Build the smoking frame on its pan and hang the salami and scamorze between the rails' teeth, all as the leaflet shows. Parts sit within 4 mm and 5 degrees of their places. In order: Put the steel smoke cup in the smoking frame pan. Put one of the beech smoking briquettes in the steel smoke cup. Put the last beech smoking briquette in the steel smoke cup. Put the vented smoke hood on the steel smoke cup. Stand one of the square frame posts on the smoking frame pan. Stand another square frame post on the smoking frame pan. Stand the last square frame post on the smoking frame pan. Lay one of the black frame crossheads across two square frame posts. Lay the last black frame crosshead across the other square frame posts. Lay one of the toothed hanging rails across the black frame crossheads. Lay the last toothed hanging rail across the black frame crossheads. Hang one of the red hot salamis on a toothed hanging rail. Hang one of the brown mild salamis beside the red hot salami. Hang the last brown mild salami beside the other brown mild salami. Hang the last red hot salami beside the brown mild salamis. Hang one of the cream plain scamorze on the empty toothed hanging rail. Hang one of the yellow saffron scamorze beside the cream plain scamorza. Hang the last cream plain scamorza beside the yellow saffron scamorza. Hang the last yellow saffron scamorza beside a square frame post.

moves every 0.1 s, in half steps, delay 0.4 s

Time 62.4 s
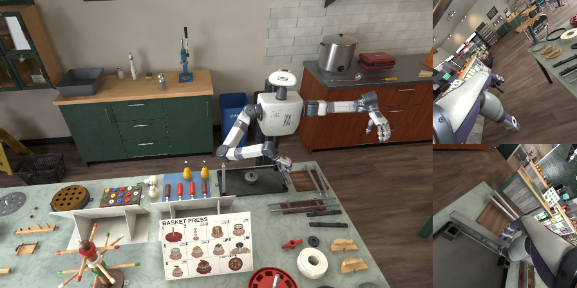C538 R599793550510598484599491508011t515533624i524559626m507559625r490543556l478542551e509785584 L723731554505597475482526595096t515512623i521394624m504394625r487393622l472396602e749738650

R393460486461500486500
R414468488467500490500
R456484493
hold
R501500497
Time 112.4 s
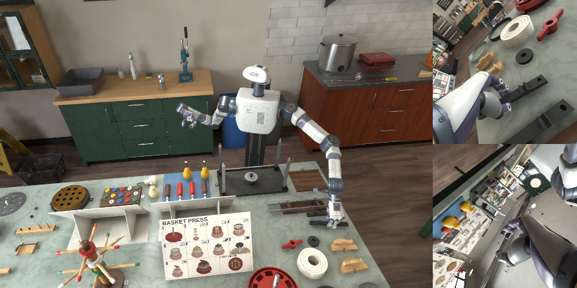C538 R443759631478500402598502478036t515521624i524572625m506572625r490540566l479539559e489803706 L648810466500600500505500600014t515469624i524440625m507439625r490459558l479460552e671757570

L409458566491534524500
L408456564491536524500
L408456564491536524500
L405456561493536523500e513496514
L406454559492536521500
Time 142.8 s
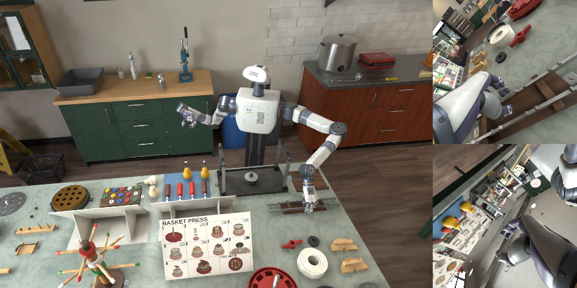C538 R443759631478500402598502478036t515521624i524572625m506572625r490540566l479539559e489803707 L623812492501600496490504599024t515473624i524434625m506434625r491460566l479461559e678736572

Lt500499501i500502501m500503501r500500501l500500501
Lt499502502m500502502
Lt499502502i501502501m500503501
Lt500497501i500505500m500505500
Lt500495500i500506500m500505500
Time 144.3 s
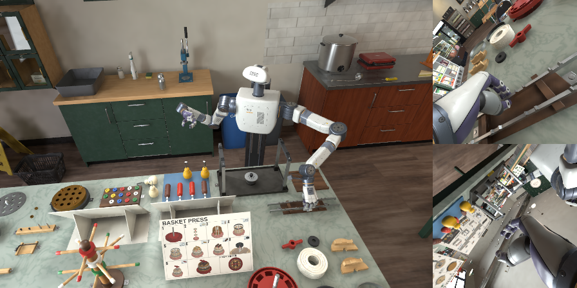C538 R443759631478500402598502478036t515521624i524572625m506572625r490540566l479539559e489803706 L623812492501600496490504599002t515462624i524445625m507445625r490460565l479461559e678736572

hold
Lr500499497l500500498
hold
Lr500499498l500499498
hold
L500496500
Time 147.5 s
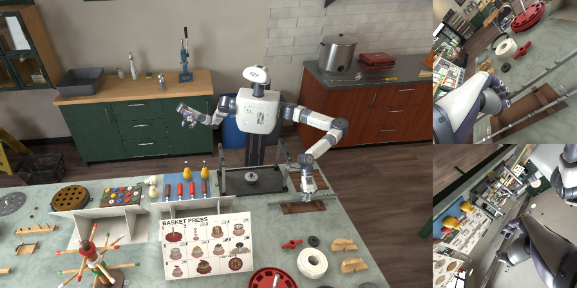C538 R443759631478500402598502478036t515521624i524572625m506572625r490540566l479539559e488804707 L617791494500600495491505599001t515461624i523445625m505446625r490457556l479461553e679729573

L429410533
L428416536
L424420540500502500500
L421426543e448450481
L414436549499502498500e441448480
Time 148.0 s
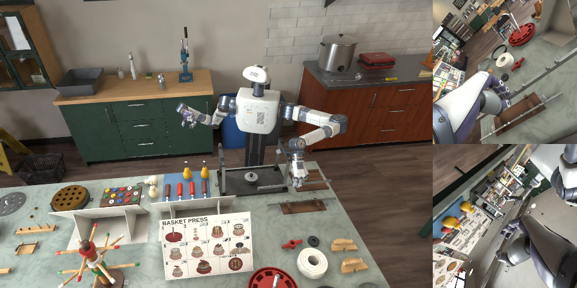C538 R443759631478500402598502478036t515521624i524572625m506572625r490540566l479539559e489803707 L602768501501600496494504600001t515461624i523445625m505446625r490457556l479461553e674719570

L411442552e435450481
L411452556e430458480
L410456559499500498500e429460483
L410460564e422458486
L413464565498498501500e422460491
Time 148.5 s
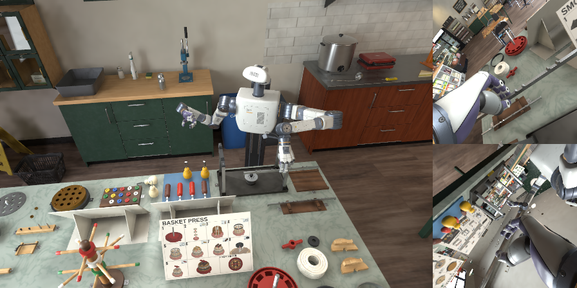C538 R443759631478500402598502478036t515521624i524572625m506572625r490540566l479539559e489803707 L582750511501600495495505600001t515461624i523445625m505446625r490457556l479461553e662708565

L419466570e426462495
L429474573501498502500e432468499
L449494557501498502500e449480498
L470518537e468496497
L488520518
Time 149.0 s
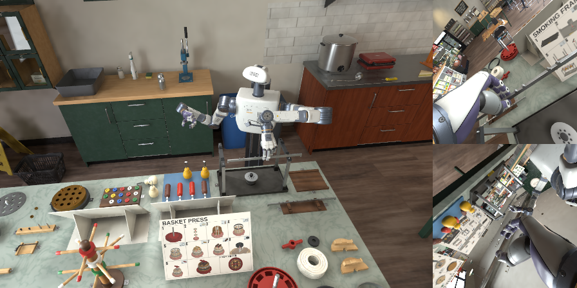C538 R443759631478500402598502478036t515521624i524572625m506572625r490540566l479539559e489803707 L561741526502600494494506600001t515461624i523445625m505446625r490457556l479461553e644698561

hold
hold
hold
hold
hold
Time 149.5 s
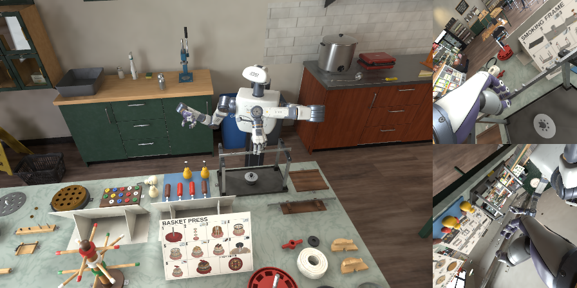C538 R443759631478500402598502478036t515521624i524572625m506572625r490540566l479539559e489803707 L552742536501600494493506600001t515461624i523445625m505446625r490457556l479461553e633694560

hold
L500504500501500502500
L501508502502500504500
L501512502
L502512499
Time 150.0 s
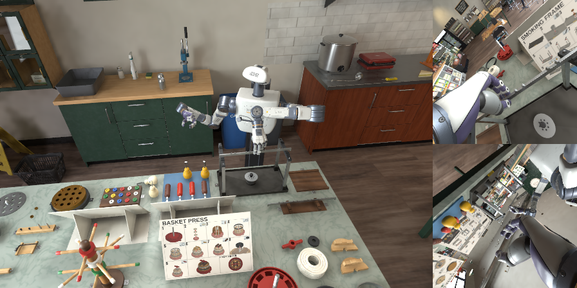C538 R443759631478500402598502478036t515521624i524572625m506572625r490540566l479539559e489803707 L552742536501600494493506600001t515461624i523445625m505446625r490457556l479461553e633695560

L500514500
L500512500
L500512500
L500510500
L501510502
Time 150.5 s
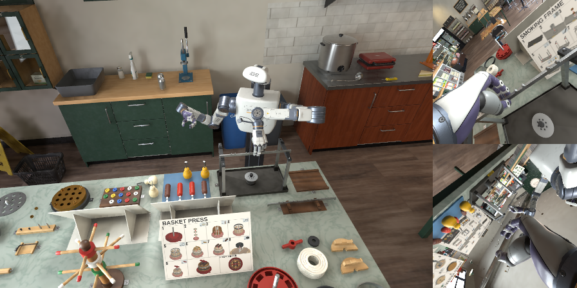C538 R443759631478500402598502478036t515521624i524572625m506572625r490540566l479539559e489803707 L552744536499600495493505600001t515461624i523445625m505446625r490457556l479461553e634696559

L501508502
L500508500
L500506500
hold
hold
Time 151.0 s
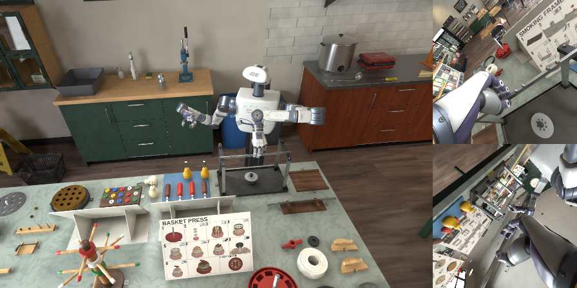C538 R443759631478500402598502478036t515521624i524572625m506572625r490540566l479539559e489803707 L552747536499600495493505600001t515461624i523445625m505446625r490457556l479461553e634698559

L500500500t501489496i499505498m500505497l500501501
Lt500496499i500502499m500502499
Lt500501500i500499500m500499500l500499500
Lt500503500i500497500m500497500l500499499
Lt500505500i500495500m500495500
Lt500512500i500489500m500489500r500502504l501501502
Lt500509500i500491500r500503506l501500504
Lm501494500r500501504l501500503
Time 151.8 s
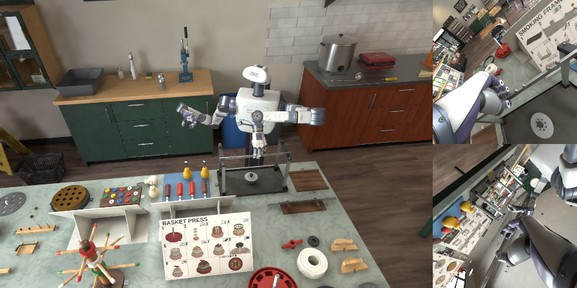C538 R443759632478500402598502478036t515521624i524572625m506572625r490540566l479539559e489803707 L552749536499600495493505600004t515463624i523444625m505444625r490456556l478461553e634698558

Lr501502504
Lr501502503l500500502
Lr500501503
Lr500500502
L500498500l501500502
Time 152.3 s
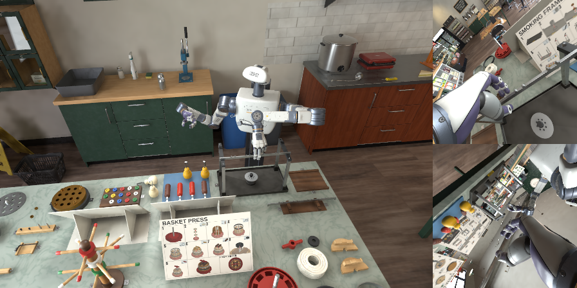C538 R443759632478500402598502478036t515521624i524572625m506572625r490540566l479539559e489803707 L552749536499600495493505600025t515473624i523433625m506433625r490459561l478461556e634698558

L500486500r500500502
L501470497r500499501
L510454483503500501500
L521448464508502503500
L540458437513504505500e547504508
L558474418516506506500e560518507
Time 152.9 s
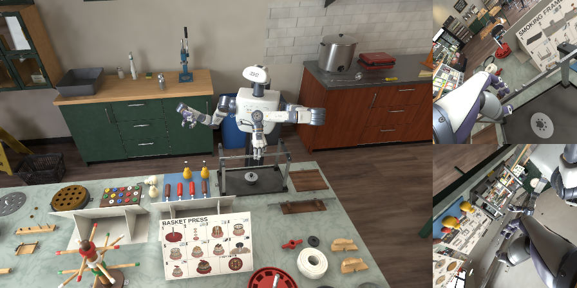C538 R443759632478500402598502478036t515521624i524572625m506572625r490540566l479539559e489803707 L552748536499600495493505600026t515474624i523433625m506433625r490460565l479461559e634698558

L579500417514506507500e573532507
L595522432511506506500e585544511
L604538448510504507500e593548518
L606546458507504506500
L605552465505504507500
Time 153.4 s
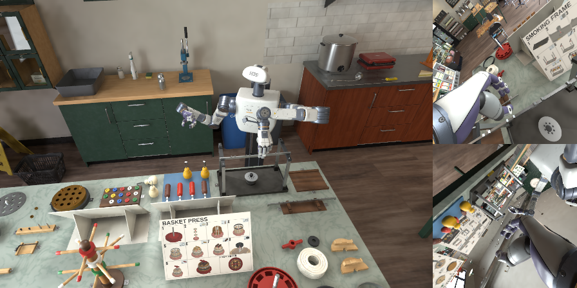C538 R443759632478500402598502478036t515521624i524572625m506572625r490540566l479539559e489803707 L558738526497600502495498600026t515474624i523433625m506433625r491460566l479461560e642698560

L604554468504502505500
L605554471504502505500
L604554474506502504500e571542543
L605558476504502505500e567536547
L602560475504502505500e556538543
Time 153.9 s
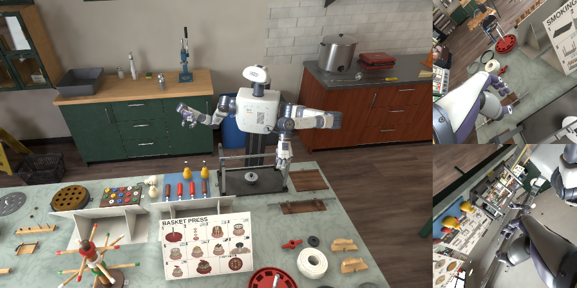C538 R443759632478500402598502478036t515521624i524572625m506572625r490540566l479539559e489803707 L582746513492599511500489599026t515474624i523433625m506433625r491460566l479461560e663710565

L601564475e552542543
L599566476502500504500e548540544
L596572480500498504500e544534546
L589578483498498505500
L573590488491494504500
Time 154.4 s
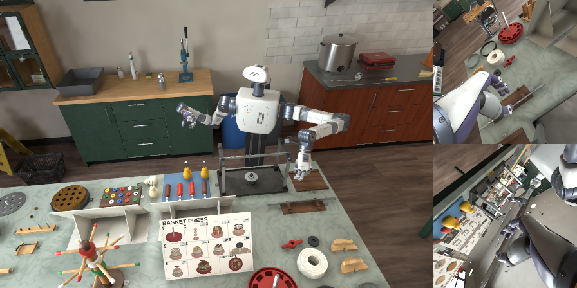C538 R443759632478500402598502478036t515521624i524572625m506572625r490540566l479539559e489803707 L608760507488598515502485599026t515474624i523433625m506433625r491460566l479461560e680720575

L550600495485490505500
L510608509477484503500
L476604519474482500500
L461588520477486502500
L468568512484490503500
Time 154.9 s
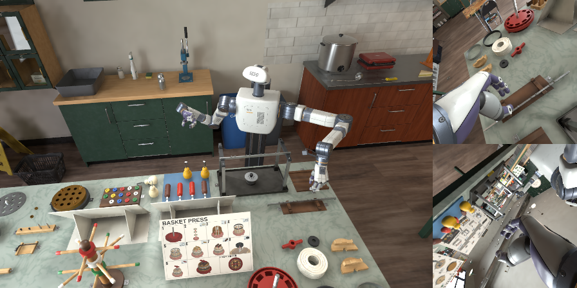C538 R443759632478500402598502478036t515521624i524572625m506572625r490540566l479539559e489803707 L629778502484598514502486599026t515474624i523433625m506433625r491460566l479461560e690729585

L485540505
hold
hold
hold
hold
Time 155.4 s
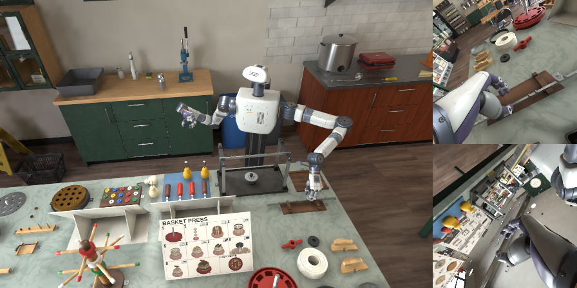C538 R443759632478500402598502478036t515521624i524572625m506572625r490540566l479539559e489803707 L627801504482598495490504599026t515474624i523433625m506433625r491460566l479461560e692736588

hold
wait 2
L496520500499500498500t501497500
L491540500t501492498i500503499m500503499r500500499l500500499e487504481
L490548498t500498500i500501500m500501500r499500500l500500499
L494536496t500494498i500503499m500503499r500500499l500500499
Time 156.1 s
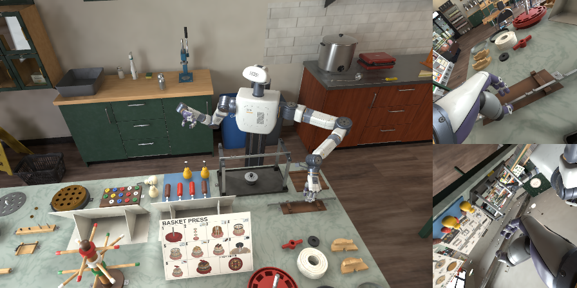C538 R443759632478500402598502478036t515521624i524572625m506572625r490540566l479539559e489803707 L626803504481598494489504599026t515474624i523433625m506433625r491460566l479461560e692737588

L497522499t500501500i500499500m500500501r500500501l500500501
Lt500495499i500502500m500502500r500500499l500500499
Lt501492498i500504499m500504498r500500497l500500497
Lt500504502i501500501m500500501r500500501l500500501
Lt499508502m500498501l500500502
